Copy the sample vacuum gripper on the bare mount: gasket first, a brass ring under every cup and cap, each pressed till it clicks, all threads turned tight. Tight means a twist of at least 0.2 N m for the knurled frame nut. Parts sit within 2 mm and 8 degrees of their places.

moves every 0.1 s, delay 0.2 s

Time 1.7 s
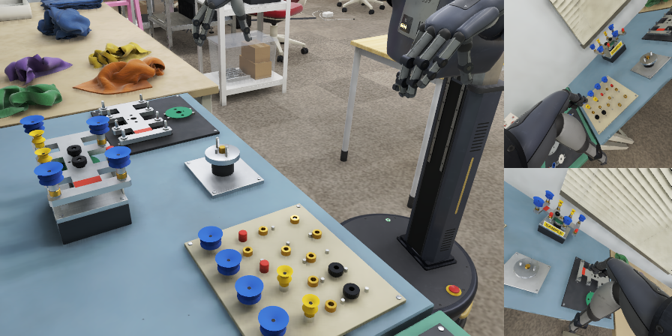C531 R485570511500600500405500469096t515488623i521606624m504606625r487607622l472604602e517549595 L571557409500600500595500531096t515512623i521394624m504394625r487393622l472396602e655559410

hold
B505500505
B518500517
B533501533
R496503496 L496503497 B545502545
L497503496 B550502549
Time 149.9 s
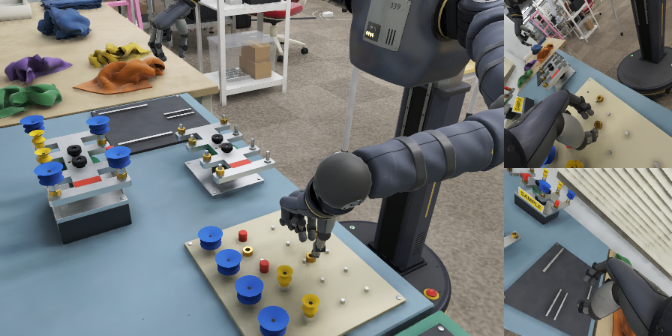C531 R447590545501600500413500450037t515521624i524572625m506573625r490540566l479539559e502540631 L528626395499600500526500403026t515474624i523433626m507433625r490459566l478460559e602569400

L500514500e497502501
L500508501
hold
hold
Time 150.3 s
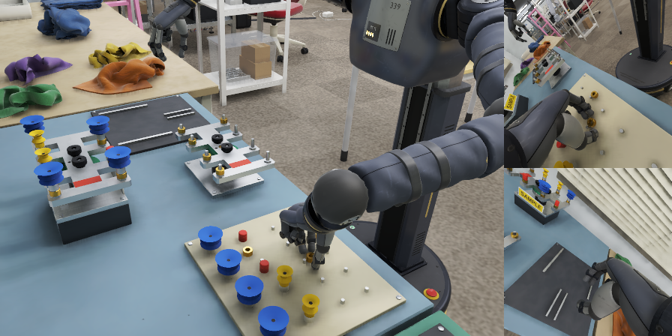C531 R447590545500600500413500450037t515521624i524572625m506573625r490540566l479539559e502540631 L529632395500600499526499403026t515474624i523433625m507433625r490459566l478460559e602571401

L500502499
Li501498500
Lt500496500i500503500m500504500
Li500504500m500505500
Lt500495500
Lt500496500i500505500m500505500
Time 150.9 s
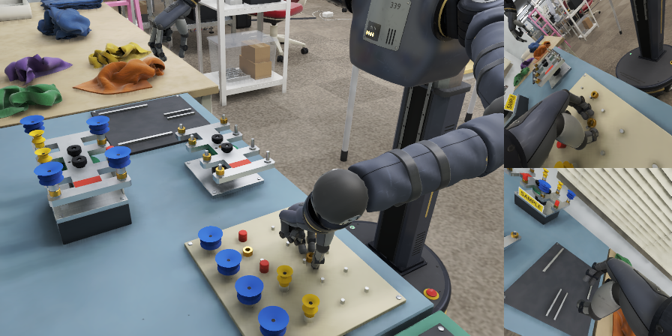C531 R447590545501600500413500450037t515521624i524572625m506573625r490540566l479539559e502540631 L529632395500600499526499403023t515472624i524434625m507435625r490459566l478460559e601571401

Lt500496500i500505500m500505500
Lt500495500i500505500m500505500
Lt500495500i500506500m500505500
Lt499500500i500504500m499500500
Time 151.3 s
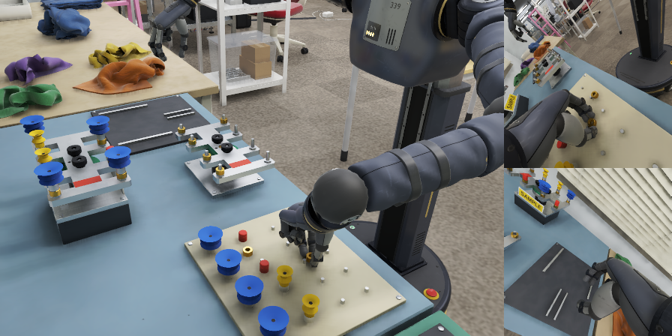C531 R447590545501600500413500450037t515521624i524572625m506573625r490540566l479539559e502540631 L528632395500600499526499403013t515468625i524439626m507441625r490459566l478460559e601571401

Lt500495498i499502499m499502499
Lt501490497i499503498m499504498r500500497l501500498
Lt501489497
L501500499i499505498m500505498r500500497l501500497
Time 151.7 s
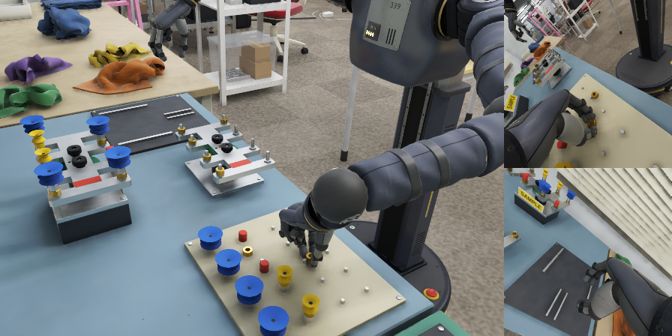C531 R447590545501600500413500450037t515521624i524572625m506573625r490540566l479539559e502540631 L528632395500600499526499403011t515468625i524441626m506442626r490459565l478460559e601571401

L500498500r500500497
L500495500l500500498
L500492501r500500497l500500498
L498489506500498500500
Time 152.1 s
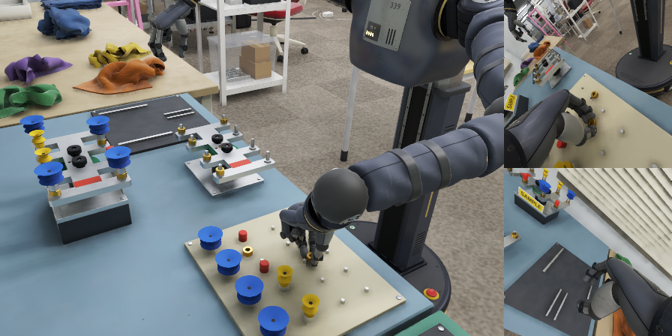C531 R447590545501600500413500450037t515521624i524572625m506573625r490540566l479539559e502540631 L529632395500600499526499403010t515467624i524441625m506442625r490459561l479460556e602571401

L494487514501496500500r499500497l500499498
L489485525500492500500
L485483534500488500500r500499498l500499498
L483482541500484500500
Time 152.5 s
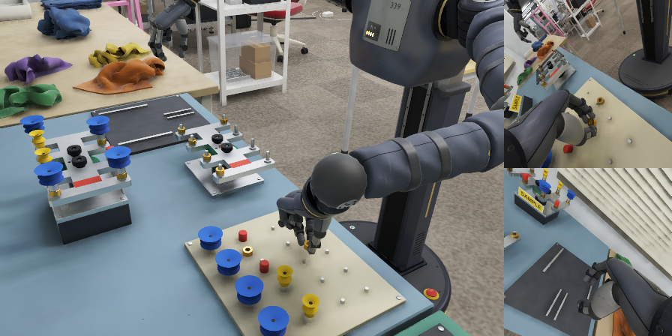C531 R447590545501600500413500450037t515521624i524572625m506573625r490540566l479539559e502540631 L527627399500600500530500405010t515467624i524441625m506442625r490460558l479460553e603570400

L482482544500481500500e509493497
L481483545501478500500r500499499l500499499e506491497
L481483545501477501500
L481484544501476501500
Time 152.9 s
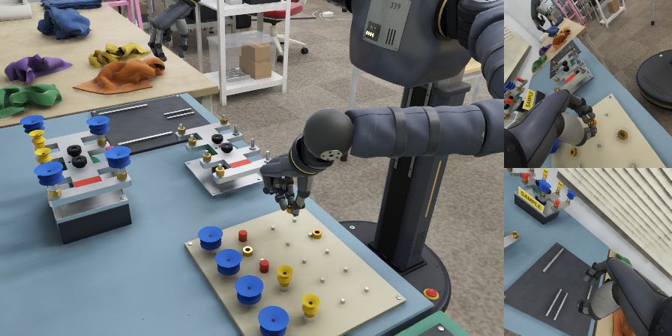C531 R447590545501600500413500450037t515521624i524572625m506573625r490540566l479539559e502540631 L519619417501600499553499415010t515467624i524441625m506442625r490459557l478459552e607568399

L481484545501475500500r499499499
L480485546500475500500
L480486546500475500500
L480488546501475500500
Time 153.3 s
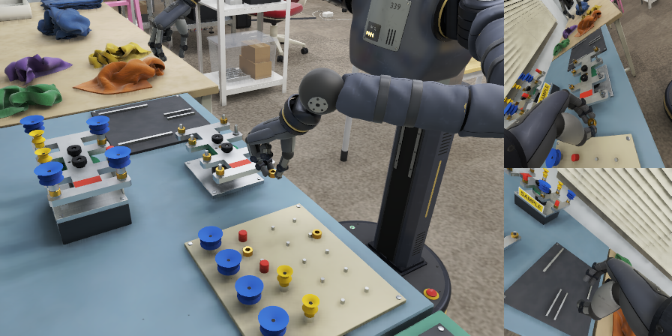C531 R447590545501600500413500450037t515521624i524572625m506573625r490540566l479539559e502540631 L511612437501600500580499439010t515467624i524441625m506442625r490458556l478458551e605565399

L480489546501475501500
L481490546500476500500
L481489546500478500500
L480490546500479500500e451497524
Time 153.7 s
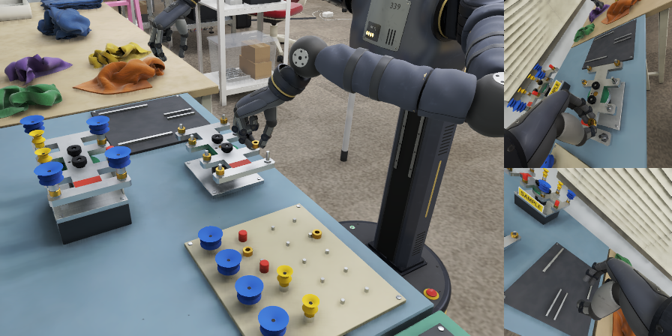C531 R447590545500600500413500450037t515521624i524572625m506573625r490540566l479539559e502540631 L503607457500600500596500472010t515467624i524441625m506442625r490457556l478458551e593564402

L481493544500481500500e452496528
L483497539500485500500
L487502532500489500500
L492509520500493501500
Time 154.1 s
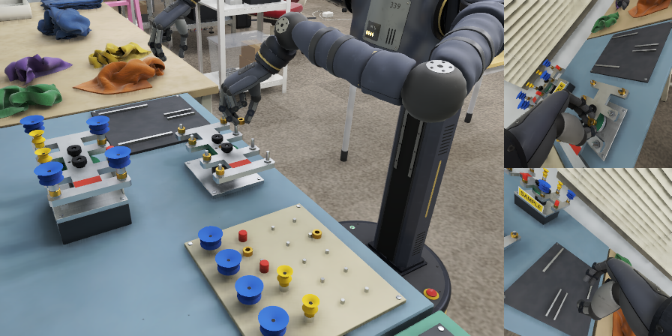C531 R447590545500600500413500450037t515521624i524572625m506573625r490540566l479539559e502540631 L495604477501600500600499501010t515467624i524441625m506442625r490457556l478458551e572563412

L497513508
L500509502500499500500
hold
L500500500
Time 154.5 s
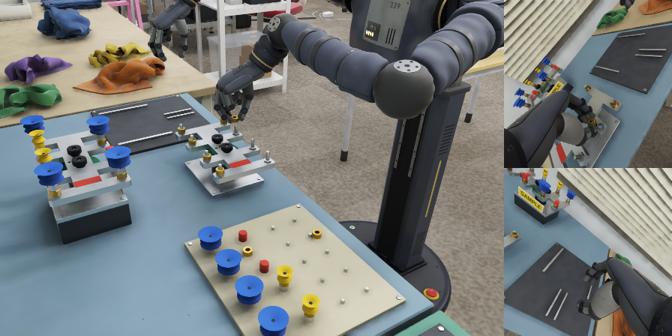C531 R447590545501600500413500450037t515521624i524572625m506573625r490540566l479539559e502540631 L492607484500600500600500510010t515467624i524441625m506442625r490457556l478458551e564565420

hold
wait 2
L501501500
L502502500
L502504500
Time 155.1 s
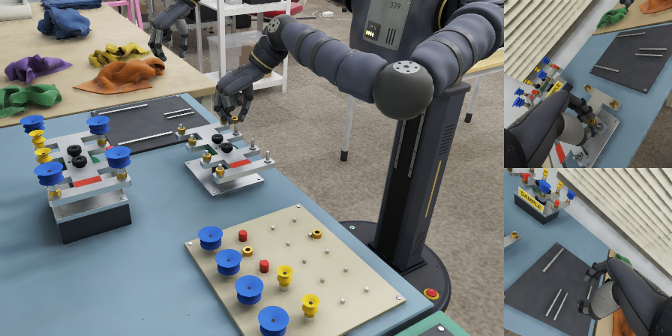C531 R447590545501600500413500450037t515521624i524572625m506573625r490540566l479539559e502540631 L491608484500600500600500510010t515467624i524441625m506442625r490457556l478458551e563566420

L501505500
L501505500
L500505499
L500505500
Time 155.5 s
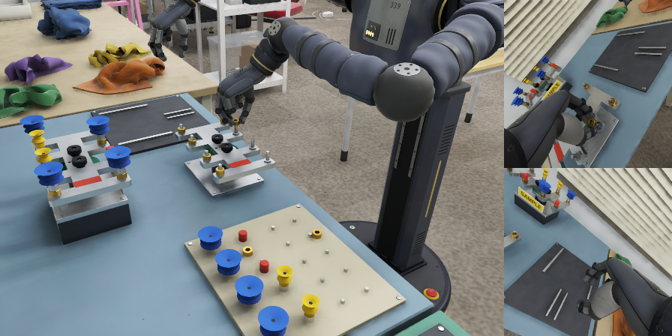C531 R447590545501600500413500450037t515521624i524572625m506573625r490540566l479539559e502540631 L492609484500600500600500510010t515467624i524441625m506442625r490457556l478458551e564567420

L500505500
L500506500
L500506500
L500506499
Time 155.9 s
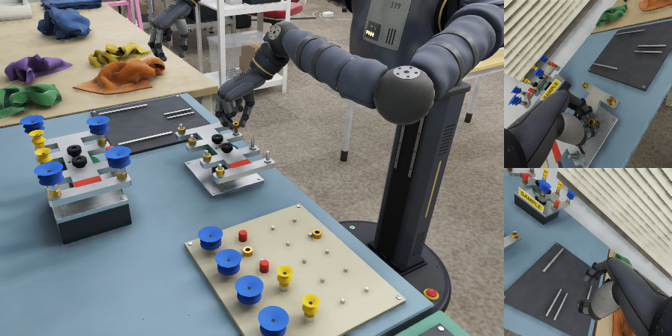C531 R447590545501600500413500450037t515521624i524572625m506573625r490540566l479539559e502540631 L492611484500600500600500510010t515467624i524441625m506442625r490457556l478458551e564568420

L500505500
L500504500
hold
hold
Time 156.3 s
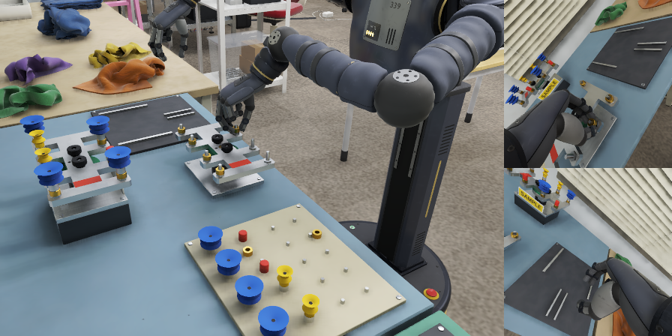C531 R447590545501600500413500450037t515521624i524572625m506573625r490540566l479539559e502540631 L492614484500600500600500510010t515467624i524441625m506443625r490457556l478458551e564569420

hold
Lt500495499i499502500m500502499
Lt500501500i500501500m500501500
L500499499t500501500i500499500m500498500
Lt500502500i500497500m500497500
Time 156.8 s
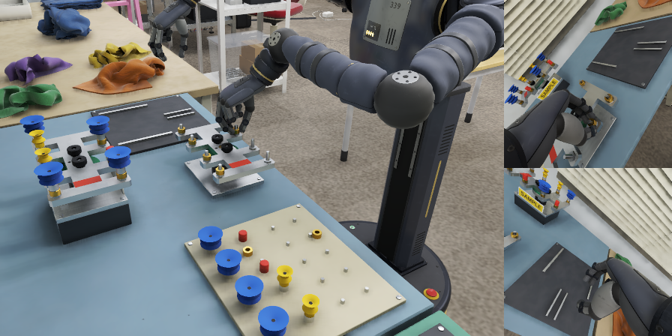C531 R447590545501600500413500450037t515521624i524572625m506573625r490540566l479539559e502540631 L492614484500600500600500510010t515467625i524441625m506442625r490457556l478458551e564570420

Lt500503500i500496500m500496500
Lt500506500i500493500m500492500r500501502l500501501
Lt500504500i500495500r500502506l501502505
Ll500501503
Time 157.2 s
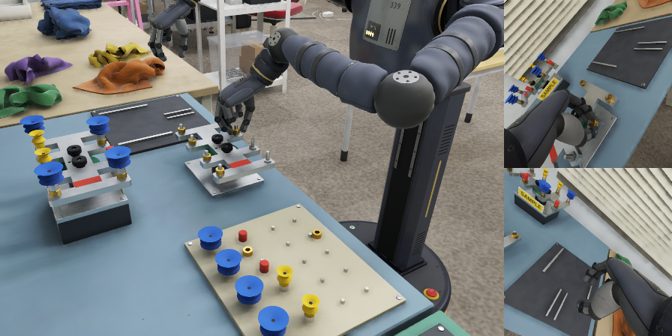C531 R447590545501600500413500450037t515521624i524572625m506573625r490540566l479539559e502540631 L492614484500600500600500510016t515470625i524438626m506439626r490457556l478458551e565570420

Lr500500502l501502503
Lr500501503l501502503
hold
L500499501r500501503
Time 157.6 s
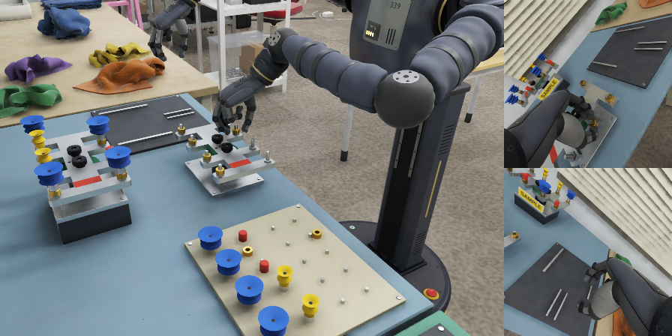C531 R447590545501600500413500450037t515521624i524572625m506573625r490540566l479539559e502540631 L492614484500600500600500510026t515474625i524433626m506433625r490459561l478460555e565570420

L500493500r500500502l500500502
L501483499r500500502e499488497
L506478490500497500500
L515479475500490500500l500499501
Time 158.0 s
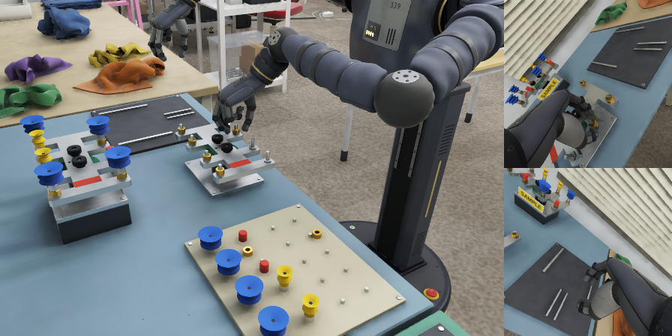C531 R447590545501600500413500450037t515521624i524572625m506573625r490540566l479539559e502540631 L492613484500600500600500510026t515474625i524433626m506433625r490460564l479462558e564569420

L522486462500482500500
L525495457500475500500
L525502457500472499500e521499485
L523505461500471499500
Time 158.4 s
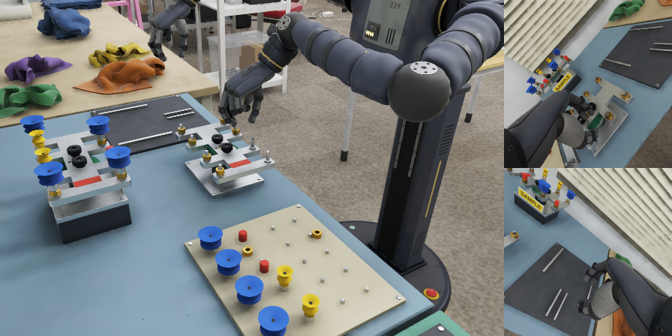C531 R447590545501600500413500450037t515521624i524572625m506573625r490540566l479539559e502540631 L497605474500600500597500524026t515474625i524433626m506433625r490460566l478461560e570565414

L521506464500471499500
L520507465499470500500
L520508465499470500500
L520508466500471499500e510498495
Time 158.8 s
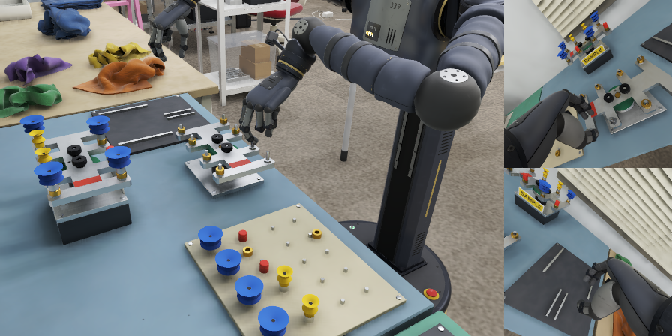C531 R447590545501600500413500450037t515521624i524572625m506573625r490540566l479539559e502540631 L507606457500600501579499562026t515474625i524433626m506433625r490460566l478461560e578566409

L519509467500471499500e509484492
L519509467499471499500e507476492
L520510466499471499500e507475493
L520510465500471499500e508477494
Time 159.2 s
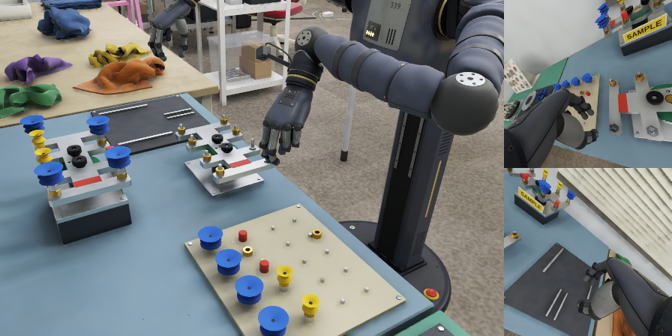C531 R447590545500600500413500450037t515521624i524572625m506573625r490540566l479539559e502540631 L516610442499600501545500590026t515474625i524433626m506433625r490460566l478461560e583564406

L521511464500471500500e509479495
L522512462500471500500e512479494
L522515463500473500500e512487495
L519518466500477499500e513498495
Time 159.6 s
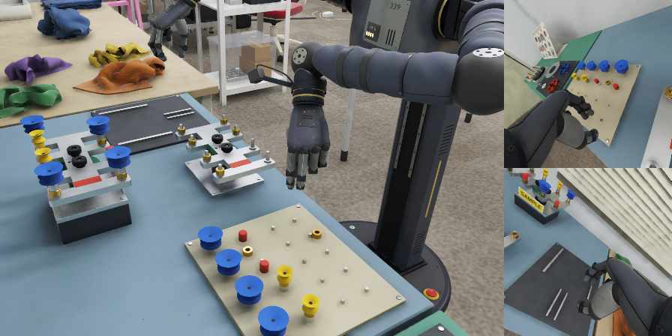C531 R447590545501600500413500450037t515521624i524572625m506573625r490540566l479539559e502540631 L524614427500600500502500600026t515474625i524433626m506433625r490460566l478461560e587554403

L514519475500484499500
L508519487500491500500
L503514495
hold
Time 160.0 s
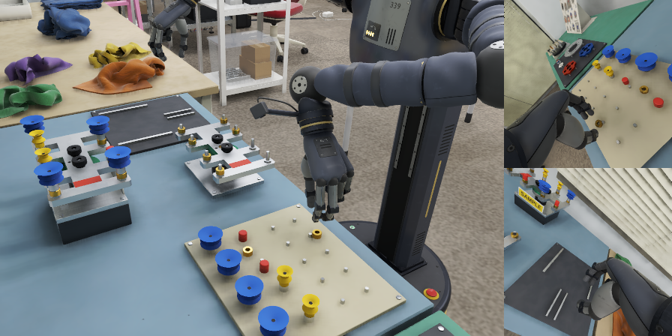C531 R447590545500600500413500450037t515521624i524572625m506573625r490540566l479539559e502540631 L532622413500600501469499595026t515474625i524433626m506433625r490460566l478461560e592552401

hold
hold
hold
hold
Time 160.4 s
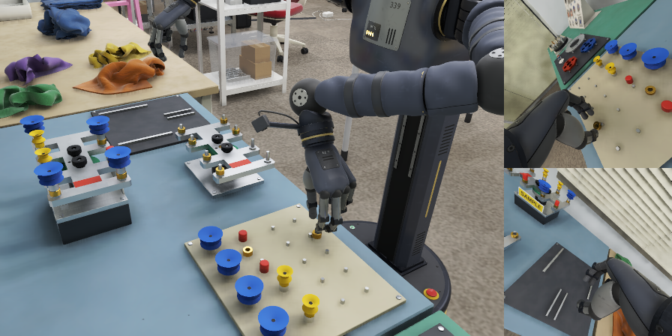C531 R447590545501600500413500450037t515521624i524572625m506573625r490540566l479539559e502540631 L533625411500600500466500594026t515474625i524433626m506433625r490460566l478461560e593554401

L501508501
L501516501499500499500
L501518500
L500514500500500500500
L500508501
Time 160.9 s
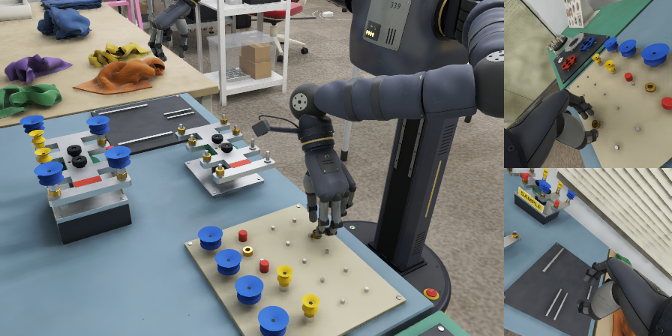C531 R447590545501600500413500450037t515521624i524572625m506573625r490540566l479539559e502540631 L533629412500600500466500594026t515474625i524433626m506433625r490460566l478461560e592556401

hold
hold
Lt500501500
Lt500496500i500505500m500505500
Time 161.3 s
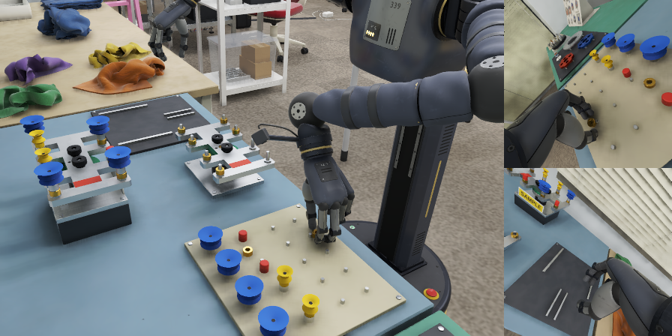C531 R447590545500600500413500450037t515521624i524572625m506573625r490540566l479539559e502540631 L533632412500600500466500594025t515473625i524433626m506433625r490460566l478461560e591558401

Lt500495500i500506500
Li500506500m500505500
Lt500494500i500506500m500505500
Lt500494500i500506500m500505500
Lt500493500i500507500m500506500
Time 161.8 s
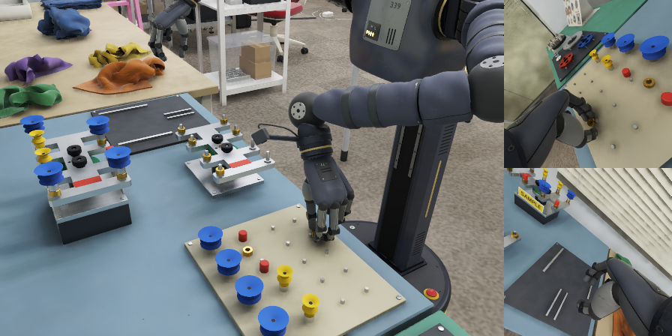C531 R447590545501600500413500450037t515521624i524572625m506573625r490540566l479539559e502540631 L533632412500600500466500594018t515471625i524438626m506438626r490460566l478461560e591558401

Lt501496499i500507499m500506499
Lt501493498i499503499m500502499
Lt501488497i499503498m500502498r500499498l501500498
L501503499t501486496m500503498r500500497
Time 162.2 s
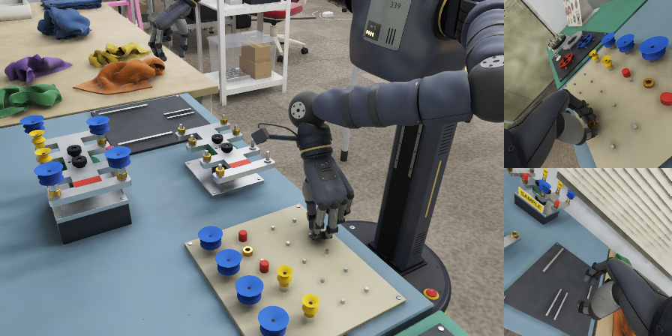C531 R447590545500600500413500450037t515521624i524572625m506573625r490540566l479539559e502540631 L533632412500600500466500594011t514470626i524444626m506443626r490460566l478461560e591558401

Li499504498m500504498r500500497l501499497
L501501499m500505498r500500497
L501498499i498506499r500500497l501500498
L500495499r500500497l500500498
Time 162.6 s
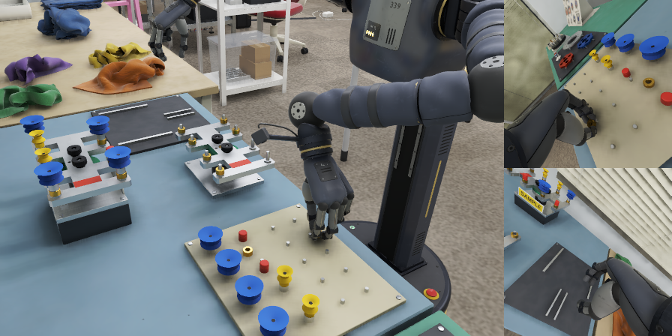C531 R447590545501600500413500450037t515521624i524572625m506573625r490540566l479539559e502540631 L533632412500600500466500594010t515468625i524444626m506442626r490460563l479461557e591558401

L500491500
L499486503500501500500i499506497r500499497l500500498
L496481508500503500500
L489477519500509500500r500499498l500499498e489486503
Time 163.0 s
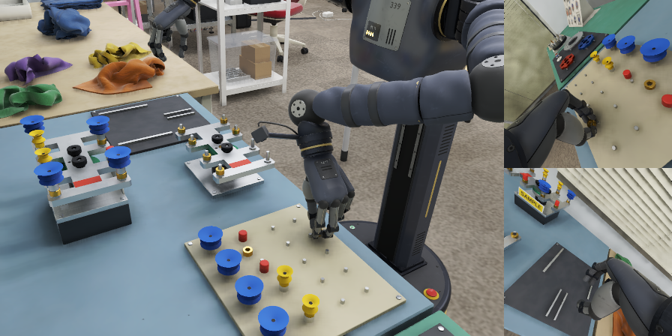C531 R447590545501600500413500450037t515521624i524572625m506573625r490540566l479539559e502540631 L533630412500600500466500594010t515467625i524444626m507442626r490460560l479460555e592557401

L481475530500515500500
L477476538500520500500
L476477542500524500500m499506497r500499499l500499498
L476480543500526500500
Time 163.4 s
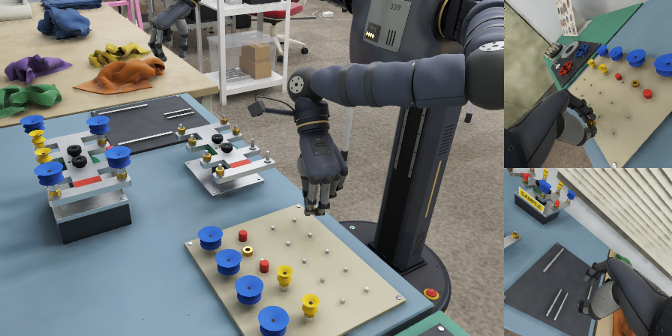C531 R447590544501600500413500450037t515521624i524572625m506573625r490540566l479539559e502541631 L529621419500600500478500598009t515467625i524444625m507442626r490459557l478459553e588552402

L475481542500527500500e476486513
L475483543501527500500i499505499r499499499e477484514
L475484544501527500500
L475486544500526500500
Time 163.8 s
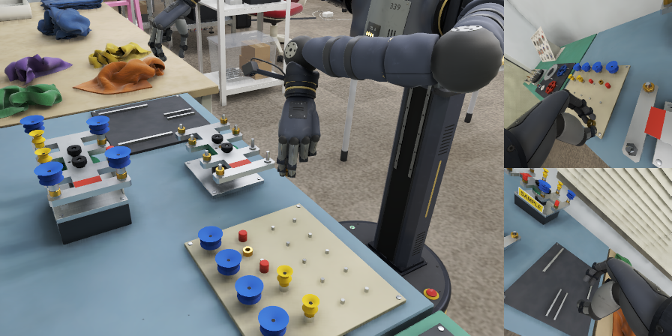C531 R447590545501600500413500450037t515521624i524572625m506573625r490540566l479539559e502540631 L518612438500600499516501599009t515467625i524444625m506442625r490458556l478458551e578547407

L474486542500523501500
L478492538501519500500
L482498532501514500500e481497517
L488507520501508501500
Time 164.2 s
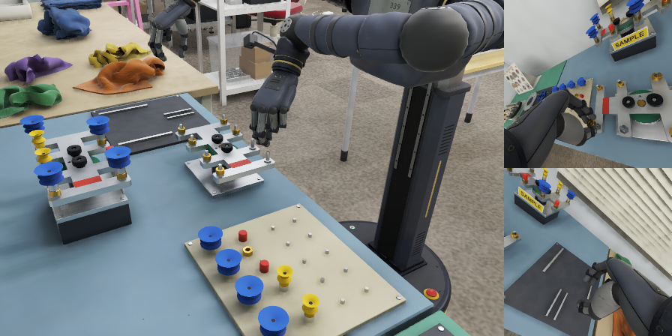C531 R447590545501600500413500450037t515521624i524572625m506573625r490540566l479539559e502540631 L507605457500600499552500585009t515467625i525444626m506442625r489458556l478458551e567543415

L495512509500504501500
L499510502
hold
hold
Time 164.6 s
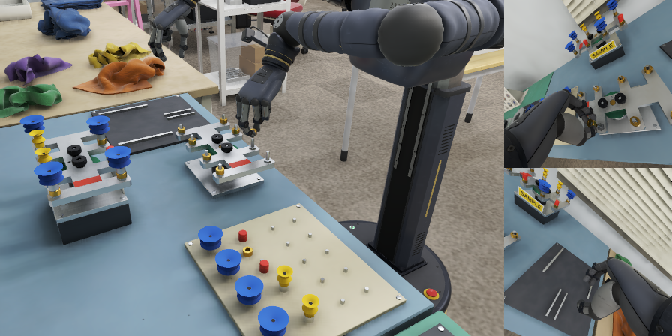C531 R447590545501600500413500450037t515521624i524572625m506573625r490540566l479539559e502540631 L502607467500600500564500577009t515467625i525444626m506442625r489458556l478458551e562544420

hold
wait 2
L500500500
L500502500
L500504501i498506498r500499500
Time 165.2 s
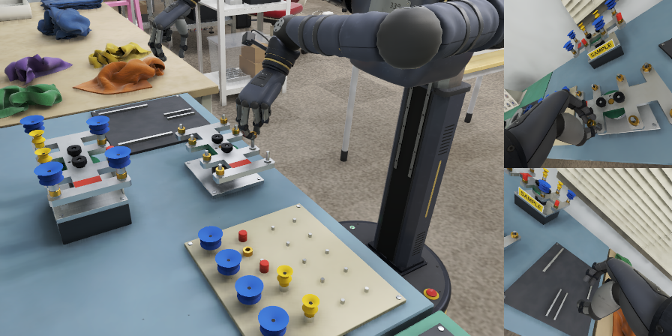C531 R447590545501600500413500450037t515521624i524572625m506573625r490540566l479539559e502540631 L502608467500600500564500577009t515467625i525444626m506442625r489458556l478458551e562544420

L500505500
L500506500
L501506500
L501506500
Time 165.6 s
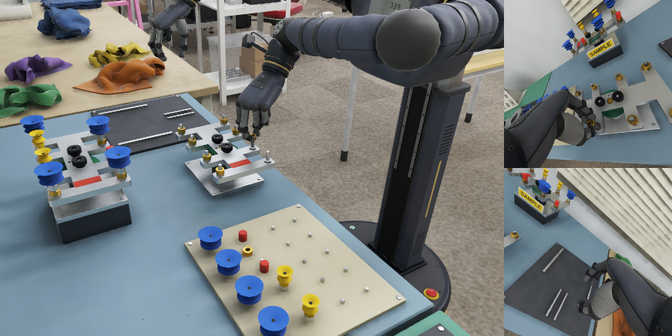C531 R447590545501600500413500450037t515521624i524572625m506573625r490540566l479539559e502540631 L502610467500600500564500577009t515467625i524444626m506442625r490457556l478458551e561545420

L500506499
L500506499t501492498i499504498m500504498l501500501
L500505499r500501501
L500505500t501491498r500501502l501501502
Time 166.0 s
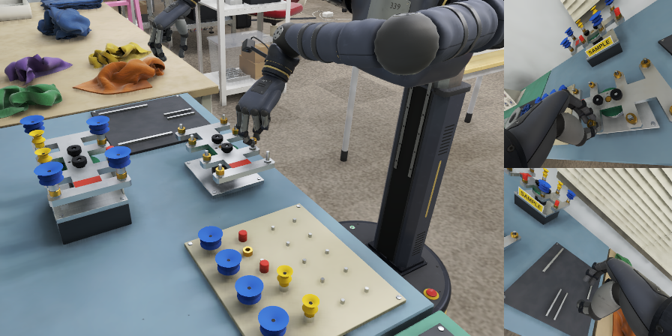C531 R447590545501600500413500450037t515521624i524572625m506573625r490540566l479539559e502540631 L502612467500600500564500577009t515468625i524444626m506442625r490457556l478458551e561547420

L500504500m500503499
hold
hold
hold
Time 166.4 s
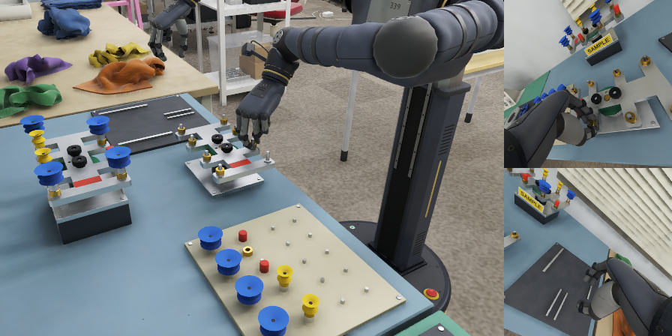C531 R447590545501600500413500450037t515521624i524572625m506573625r490540566l479539559e502540631 L502614467500600500564500577010t515468625i524444625m506442625r490458558l479459552e561548420

Lt500495499i499502499m500502499
Lt500501500i500501500m500501500
Lt500502500i500499500m500498500
Lt500503500i500497500m500497500
L501499500t500503500i500496500m500496500
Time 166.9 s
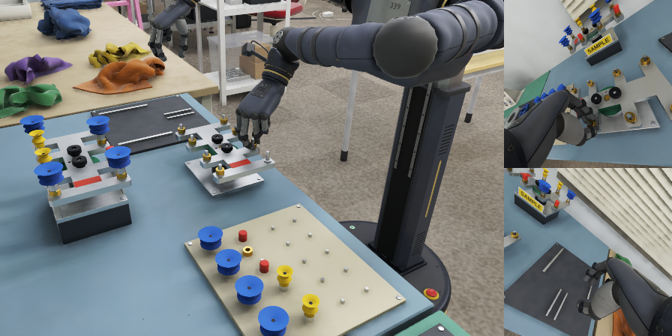C531 R447590545501600500413500450037t515521624i524572625m506573625r490540566l479539559e502540631 L502614467500600500564500577011t515469625i524444625m506442625r490458558l479459553e561548420

Lt500506500i500490500m500492500r500500502l500500502
Lt500512499i500483500m500485500r500500503l500501504
Lt501515499i500480500m500482500r500499504
Lr500500502l500501504
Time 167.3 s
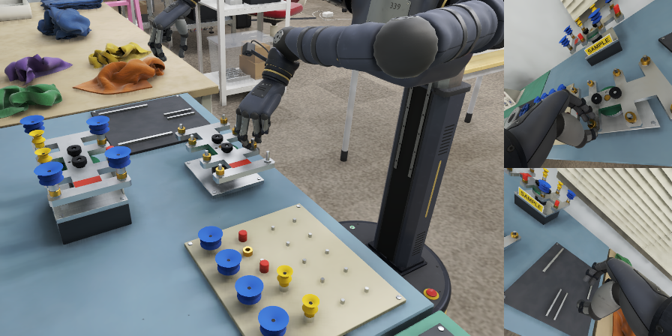C531 R447590545501600500413500450037t515521624i524572625m506573625r490540566l479539559e502540631 L502614467500600500564500577021t514473625i524439625m506437625r490458559l479459553e561548420

Lr500500502l501501503
Lt500502500r500500502l500500502
Lr500500502l501500501
Lr500501501
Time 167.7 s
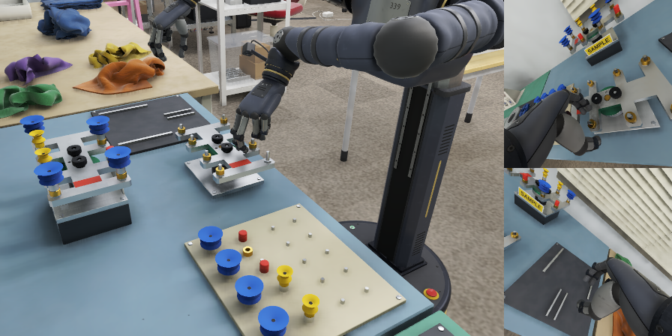C531 R447590545501600500413500450037t515521624i524572625m506573625r490540566l479539559e502540631 L502614467500600500564500577053t515488624i524419625m506419625r490458562l478461558e561548420

Lt500499500r500501501
hold
L500499500r500501501
L500494498
L499485495r500501501
L498482484500501500500e511487491
L497486466500503500500e523488481
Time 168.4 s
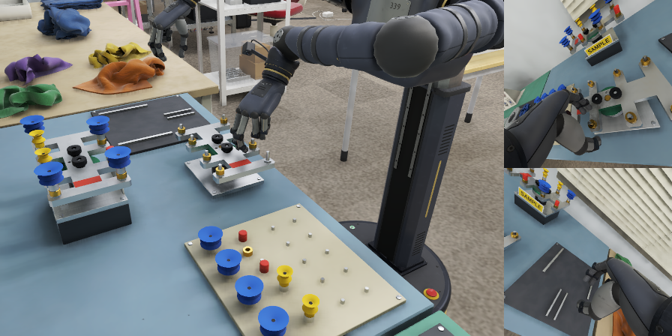C531 R447590545501600500413500450037t515521624i524572625m506573625r490540566l479539559e502540631 L502613467500600500564500577054t515488624i524419625m506419625r490459565l479461559e561547420

L496493452501506500500e533494474
L496499446501509500500e537498474
L496503445500510500500e537500477
L495504446500511500500e536503480
